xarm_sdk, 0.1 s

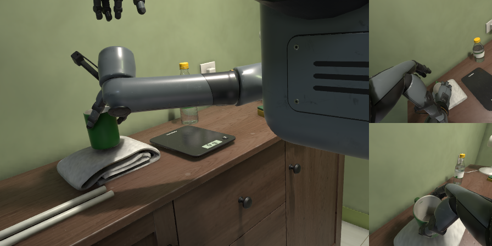R 712 3 137, 57 31 -76, 48 -88 0, 71, tips 17 3 124, 28 91 125, 6 91 125, -16 86 121. L 605 -52 384, 0 0 -100, -100 0 0, 96, tips 17 13 122, 29 -106 123, 6 -107 125, -18 -107 121. Camera -27 343 342, 73 -61 -30, -66 -74 -11
right.set_servo_cartesian([711.8, 3.5, 136.8, -179.9, -40.4, 28.4])
right.set_gripper_position(630)
right.move_thumb(16.7, 3.4, 123.9)
right.move_index(27.6, 90.6, 124.8)
right.move_middle(5.6, 91.3, 124.6)
right.move_ring(-16.1, 86.3, 121.1)
left.set_servo_cartesian([604.9, -51.9, 383.6, 180.0, 0.0, -90.0])
left.set_gripper_position(850)
left.move_thumb(16.8, 12.6, 122.0)
left.move_index(29.1, -106.0, 123.5)
left.move_middle(5.6, -106.9, 124.6)
left.move_ring(-18.0, -107.0, 121.0)

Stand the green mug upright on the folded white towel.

right.set_servo_cartesian([711.0, 3.3, 137.6, -179.8, -40.5, 28.4])
right.set_gripper_position(496)
right.move_thumb(19.8, 27.3, 122.9)
right.move_index(26.6, 76.2, 124.9)
right.move_middle(5.6, 84.7, 124.5)
right.move_ring(-16.4, 86.1, 121.1)
left.set_servo_cartesian([604.3, -51.6, 383.9, 180.0, 0.0, -90.0])
